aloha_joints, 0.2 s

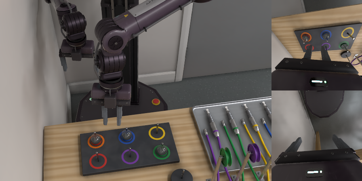R joints -24 10 -23 132 -3 -106 28, 283 -118 41, 0 0 -100, 0 100 0, 110. L joints 94 12 -109 78 -67 -6 156, 576 32 109, 26 0 -97, 0 100 0, 30. Torso joints 770. Camera 1213 136 947, -67 -3 -74, -5 100 0
[1.649, 0.216, -1.910, 1.358, -1.163, -0.100, 2.726, 0.27, -0.427, 0.180, -0.405, 2.305, -0.057, -1.844, 0.495, 1.00, 0.770]

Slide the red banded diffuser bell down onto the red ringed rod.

[1.647, 0.080, -1.930, 1.225, -1.157, -0.055, 2.742, 0.27, -0.426, 0.179, -0.406, 2.309, -0.057, -1.850, 0.496, 1.00, 0.768]
